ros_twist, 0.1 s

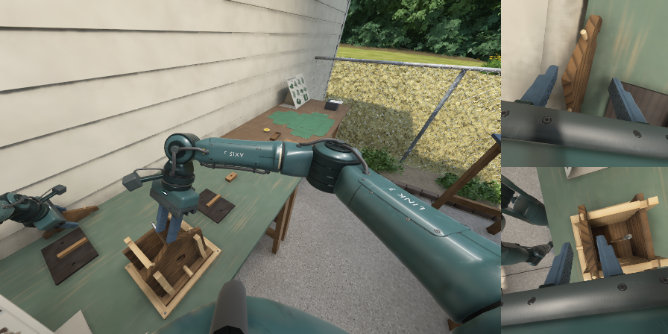R 350 173 225, -38 33 -86, 65 76 0, 34. L 556 654 47, 46 14 -87, -59 -69 -42, 72. Base. Head -5 38. Camera 115 -7 591, 78 -7 -62, -9 -100 0

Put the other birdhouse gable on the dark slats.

right_twist: {linear: {x: 0.000, y: 0.000, z: 0.000}, angular: {x: 0.00, y: 0.00, z: 0.00}}
right_gripper: {position: 0.034}
left_twist: {linear: {x: 0.000, y: 0.000, z: 0.000}, angular: {x: 0.00, y: 0.00, z: 0.00}}
left_gripper: {position: 0.072}
cmd_vel: {linear: {x: 0.000, y: 0.000}, angular: {z: 0.00}}
head: {pan: 0.00, tilt: 0.00}
